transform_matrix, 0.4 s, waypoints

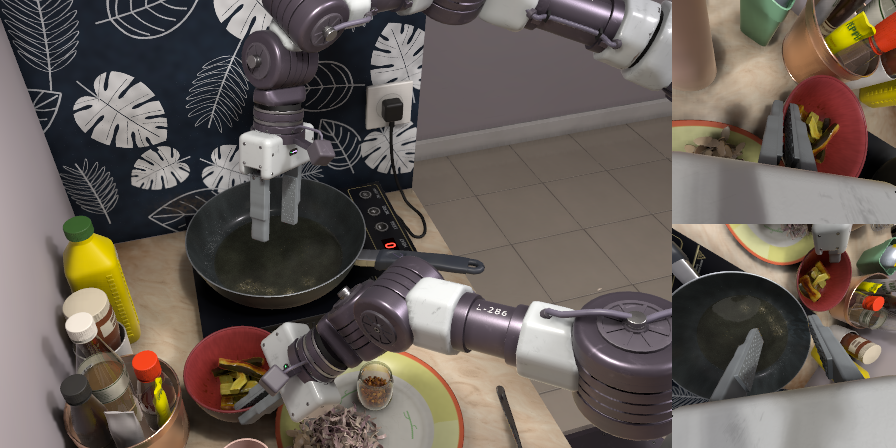R 662 -263 200, 16 27 -95, 68 67 30, 60. L 758 -85 49, 73 -7 -68, 16 -95 28, 6. Camera 749 381 761, -20 -73 -65, -96 27 -1
right matrix: -0.714 0.683 0.157 0.662 0.696 0.666 0.267 -0.263 0.078 0.300 -0.951 0.200; gripper: 0.060
left matrix: 0.666 0.165 0.728 0.758 0.316 -0.946 -0.075 -0.085 0.676 0.279 -0.682 0.049; gripper: 0.006

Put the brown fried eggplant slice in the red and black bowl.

right matrix: -0.714 0.683 0.158 0.662 0.696 0.666 0.266 -0.263 0.077 0.300 -0.951 0.200
left matrix: 0.666 0.165 0.727 0.758 0.315 -0.946 -0.074 -0.084 0.676 0.279 -0.683 0.048; gripper: 0.030
